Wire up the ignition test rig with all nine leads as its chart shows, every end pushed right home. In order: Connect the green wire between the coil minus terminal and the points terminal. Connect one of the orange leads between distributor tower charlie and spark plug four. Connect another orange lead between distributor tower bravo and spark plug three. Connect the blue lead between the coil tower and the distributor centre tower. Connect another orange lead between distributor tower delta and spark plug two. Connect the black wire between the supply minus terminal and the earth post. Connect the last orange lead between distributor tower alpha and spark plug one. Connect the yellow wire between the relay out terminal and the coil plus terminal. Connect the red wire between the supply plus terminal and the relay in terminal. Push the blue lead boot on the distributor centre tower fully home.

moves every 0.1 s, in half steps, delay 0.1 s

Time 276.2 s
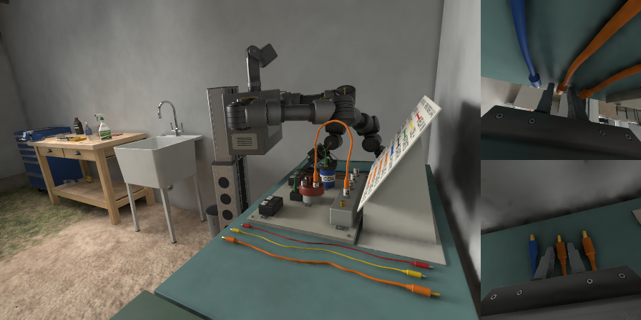C515 R674606503560571463448500414026e593526492 L572606566439570537448500415026e636519588

hold
L501502503500500500500
hold
hold
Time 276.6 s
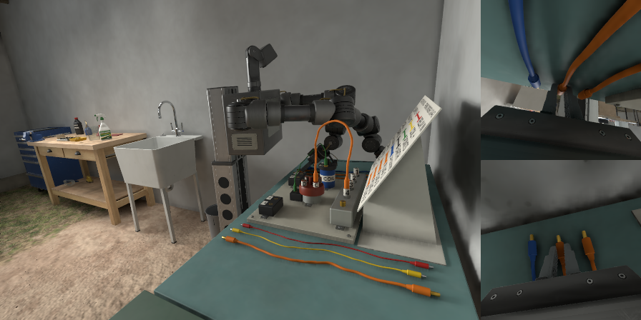C515 R673606503561571463448500414014e593527491 L572606565439571537448500415014e636519588

hold
R491464496504506506500 L511464501495502491500
R480424491509514513500 L525424498490506484500
R468394488515522520500 L537396495484510477500
R456390486520528524500e496416500 L543392493481514474500
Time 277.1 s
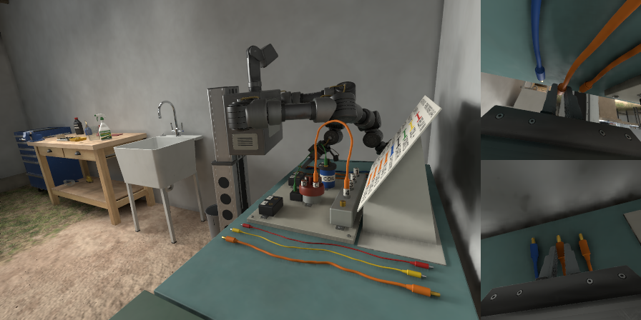C515 R672599502556574463445500417014e593521490 L575599565444575535447500415014e637512590

R448390483525534527500e490396508 L552392491477516468500
R444392483528538530500e484390517 L562394489474516466500
R440392488531540529500e479396517 L570396486472518465500
R439392494531540528500e474406514 L571398484472518465500
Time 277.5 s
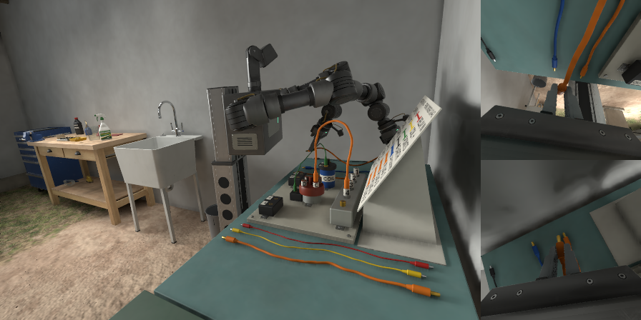C515 R662578499534588466428501431014e591502490 L586577564465590526438499421014e632485598

R436394500535542525500e471412506 L571400480471518467500
R436398506537542521500e469416501 L571400475470518469500
R437402513537542519500e463422490 L572404473469520471500
R438408520537542515500e460426477 L570410472470520473500
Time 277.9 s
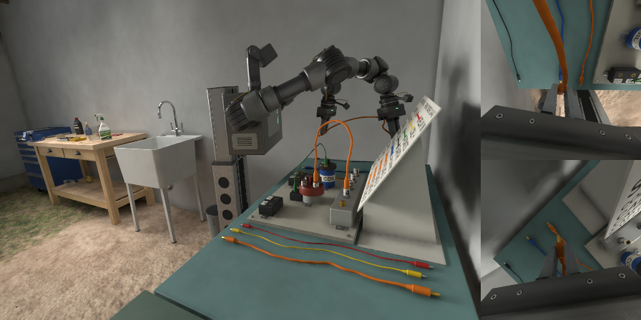C515 R650556499511598482411502455014e585484491 L600556560490599509428499430014e623465611

R438410529538544513500e453428459 L569414470470520475500
R438416535537544510500e445434442 L565420468469518477500
R437422542539544507500e442444421 L561424466471518478500
R436428548538546504500e438458404 L562430465470520480500
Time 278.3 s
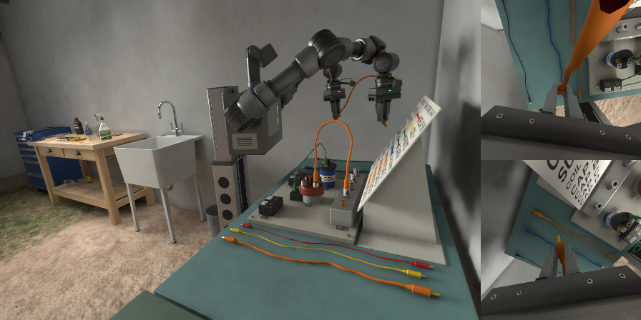C515 R638539504500600506401502484014e576469483 L614538554508599488419499441014e617457624

R438436553537546501500e445484394 L557438462471522482500
R443442558537546497500e454508389 L554446463471520482500
R447452559536546494500e461528392 L549456465472520485500
R446458561535548492500 L545462463471522487500
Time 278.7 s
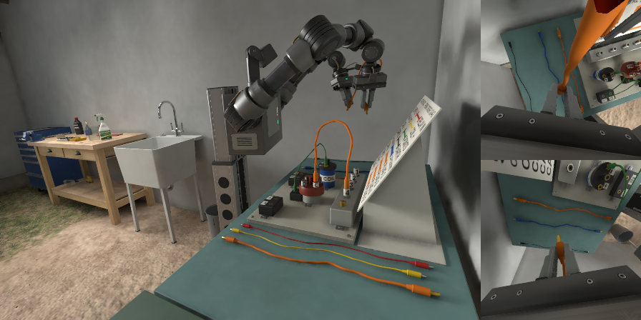C515 R626526514506595530401501516014e565465463 L626525547517593466411500454014e616458633

R448468560532548488500 L539472463472522489500
R453474560530548487500 L535478466474522490500
R458482553528548486500 L530486468475522493500
R463488547525546485500 L524490471477522494500
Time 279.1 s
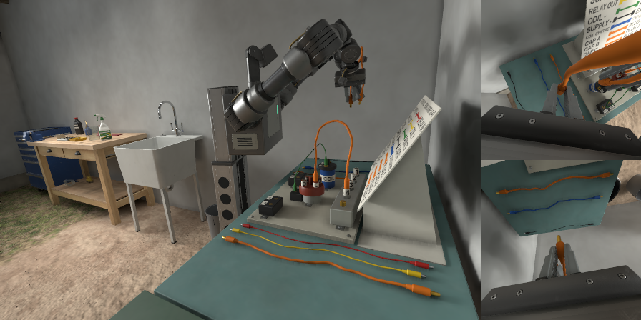C515 R615519526527585545413502549014e559472447 L635518539518582446405500468014e620464639

R472492538523542484500 L518494475480520495500
R479494528517536486500 L512496479484516497500
R486496516511528490500 L507498485488512497500
R492496507508518493500 L504500491492508499500
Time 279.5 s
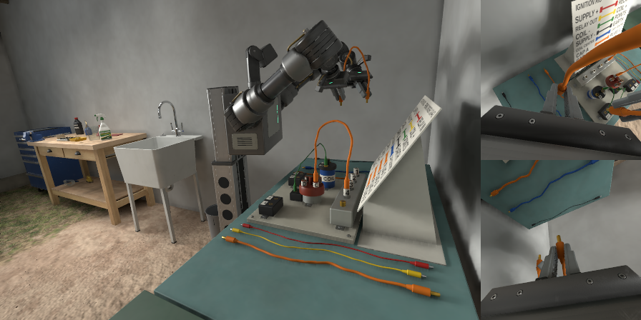C515 R609517534549574546432500573014e558472444 L639517534512573433402500482014e624471643

hold
hold
R500502500500500500500
hold
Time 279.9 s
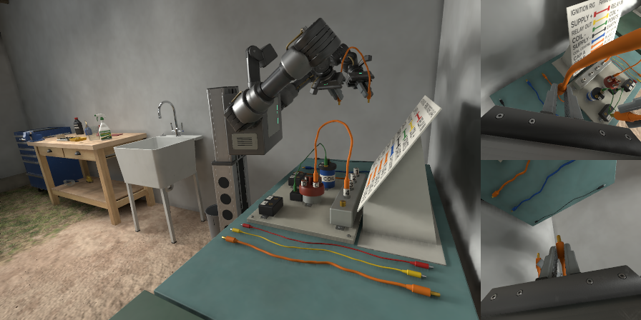C515 R608517535555571544438500578014e557471445 L640517533510571430401500486014e625473644

hold
hold
B500500497
B500500488
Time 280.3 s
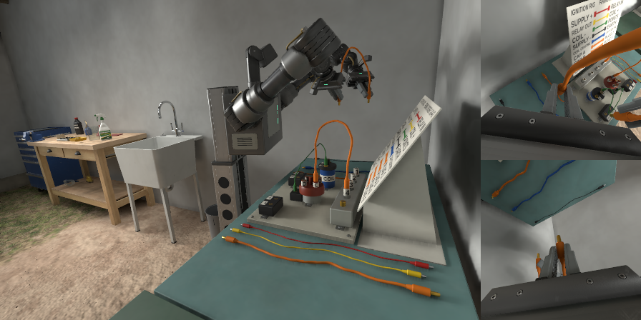C515 R608517535556571544438500579014e557471445 L640517533510571430401500486014e625473644

B500500475
R497498497 L498498495 B500500462
B500500451
B500500441
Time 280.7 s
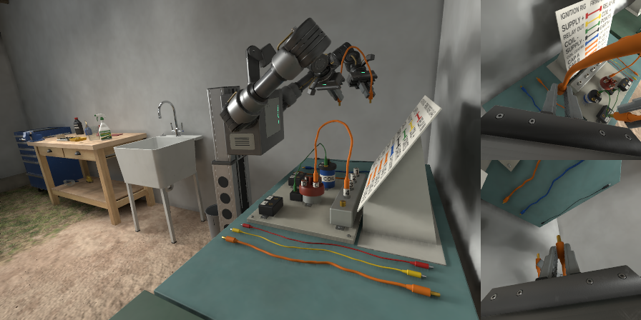C515 R606517527559571539445500583014e549471442 L637517522504571429400500494014e630473636

R499500497500502500500 L497500497 B500500434
L498500499500502500500 B500500427
R498500499 B500500424
B500500422
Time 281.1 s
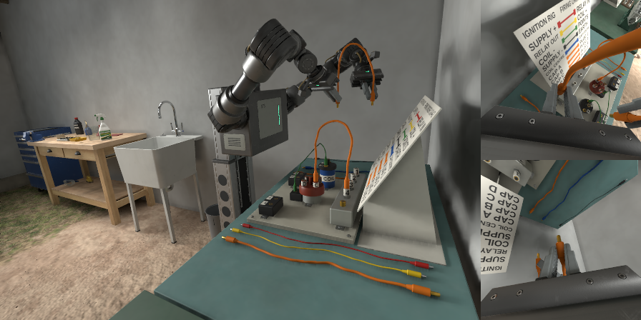C515 R596517508566571526464500593014e525471436 L625517496489571430401500515014e641473610

B500500423
B500500426
B500500430
B500500435
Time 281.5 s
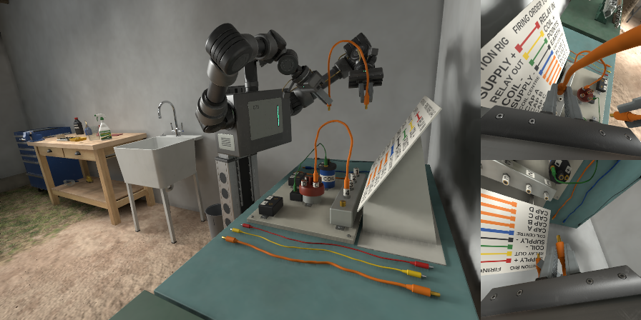C515 R580517489570571510485500599014e495471435 L606517471474571435407500537014e647473579

B500500444
B500500454
B500500466
R503500503 L503500503 B500500478
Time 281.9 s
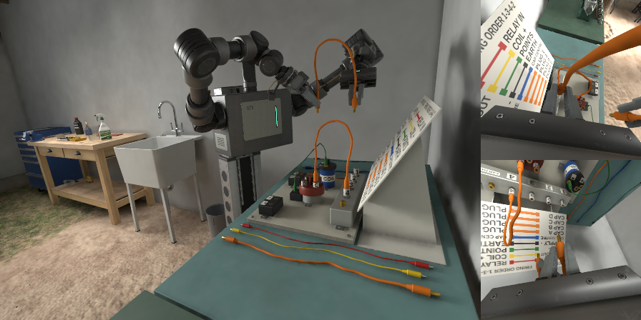C515 R567517478571571499501500600014e473471439 L589517456464571440414500551014e647473554

B500500490
R504500502500498500500 L505500504
hold
L500498500500498500500
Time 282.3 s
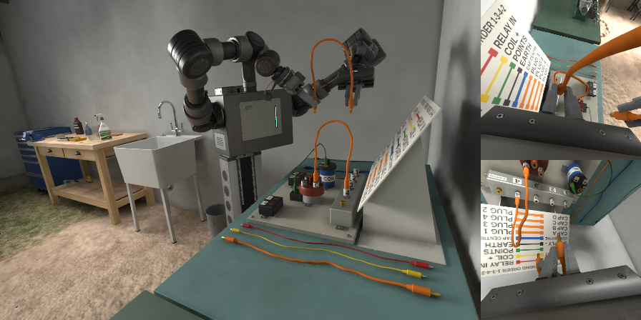C515 R565517477571571498503500600014e467471441 L587517455462571441416500554014e647473549

hold
hold
R499500502
L502500501
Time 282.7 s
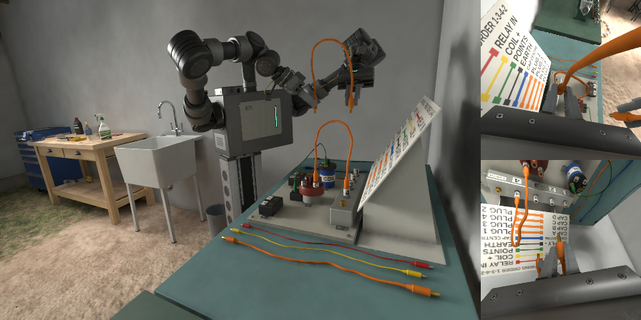C515 R564517477571570498503500600014e467471441 L587517455463571440415500553014e647473549

hold
hold
hold
R502538501 L501540503
R504576502 L503580503
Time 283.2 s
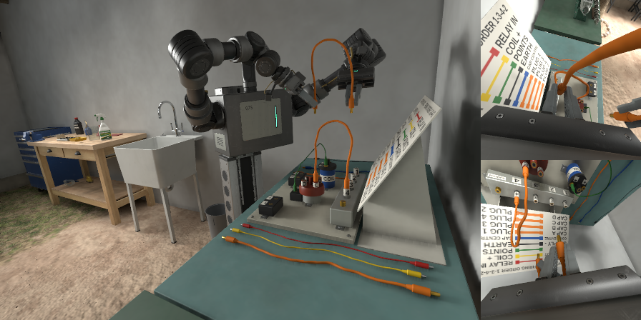C515 R565517477571571498503500600014e468471441 L587517455463571440415500553014e647473549

R506600501 L505606502
R504602500 L506612501
R500602500 L502616501e521558483
R497600501 L499616502
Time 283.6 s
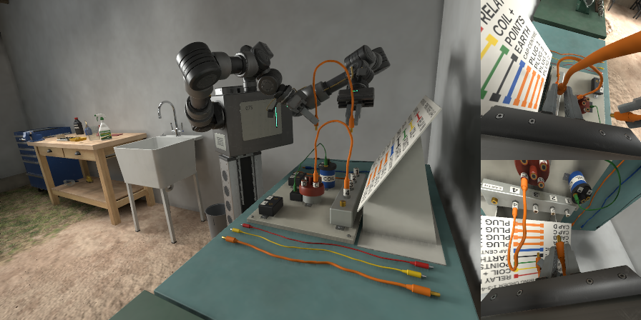C515 R566535477571571498503500600014e473482436 L588536455463571440415500553014e652484546

R498592499e524568480 L499608502
R500586496e516564483 L501602503
R501578492e508570482 L501586503
R501570489e501572483 L499568502
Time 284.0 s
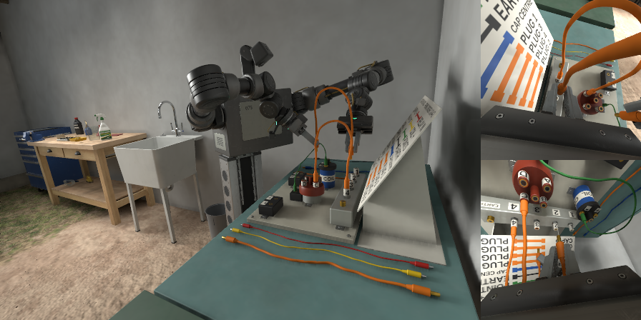C515 R565554477571571498503500600014e478496431 L588558455463571440415500553014e655496542

R499560484 L498548499
R498548481 L498532499
R499538482 L500522500
R500528485 L499514502
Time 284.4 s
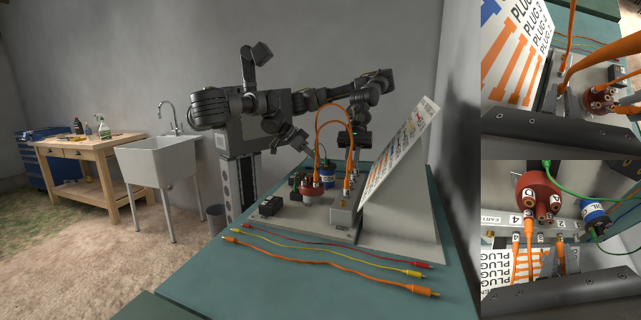C515 R566567474571571498503500600014e477509428 L588570455463571440415500553014e656504540

R501518489 L500508500
R501510494 L500504500
R502506496
hold
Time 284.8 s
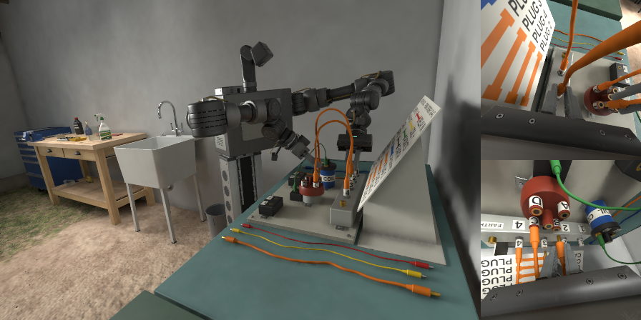C515 R566571471571571498503500600014e475515427 L588572455463571440415500553014e656506540

R500500500
hold
hold
R498510499 L498508499
R498520499 L498518499
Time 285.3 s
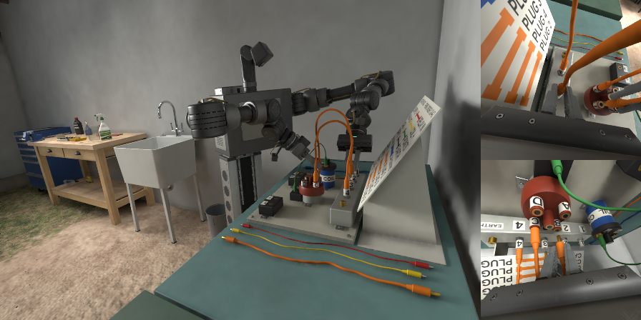C515 R566572471571571498503500600014e475516427 L588572455463571440415500553014e656506540

R498524499 L498522499
R498518499 L500520500
R500514500 L500514500
R500510500 L500510500498498499500
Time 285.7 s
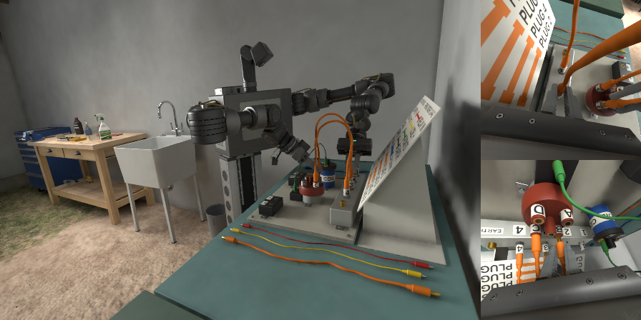C515 R566576471571570498503500600014e474520427 L587576455462571440415500553014e656508539

R500508500499500502500 L500508500
L500508500
hold
hold
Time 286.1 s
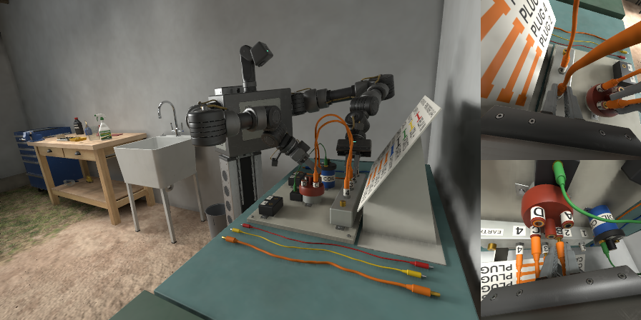C515 R566576471571570497503500600014e475521427 L587576455463570439415501552014e656510539

hold
hold
hold
R500508500 L500508500
R500514500 L500514500
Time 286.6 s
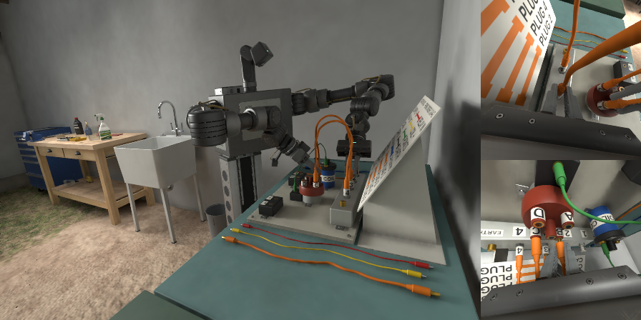C515 R566577471571571498503500600014e475521427 L587577455463570439415500552014e656510539

R500518500 L500518500
R500522500 L500522500
R500524500 L500524500
R500524500 L500526500
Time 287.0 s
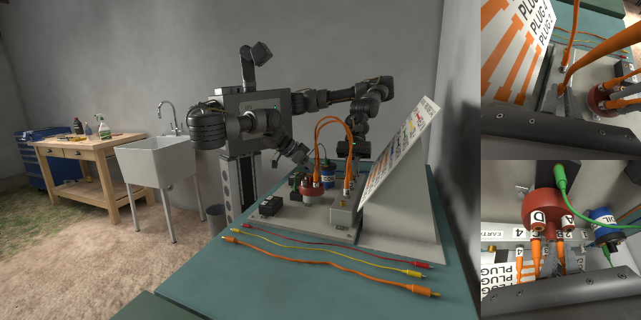C515 R566578471572570497504501600014e474523427 L587578455463569438414501552014e657511539

hold
hold
R500516500
R500510500 L500510500
R497504501502498505510 L499504502504502500510
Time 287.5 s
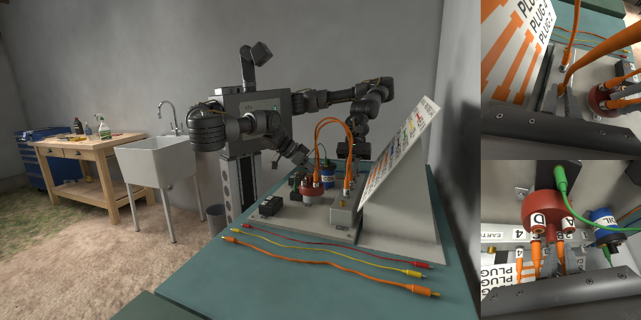C515 R566579471572569497504501600014e474525427 L587579455463569438414501552014e657512539

R497502501500498504508 L499502502504502500508
hold
L498498499501500498500
R497496501 L499496502
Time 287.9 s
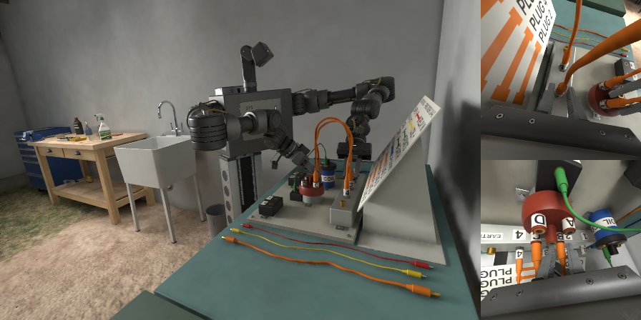C515 R565579471571571498503501600023e474524427 L588579455462570440415500553022e656512539

R489484499 L508484512
R478468501 L515468525e509470528
R468450503 L523450537
R463440505 L526438545
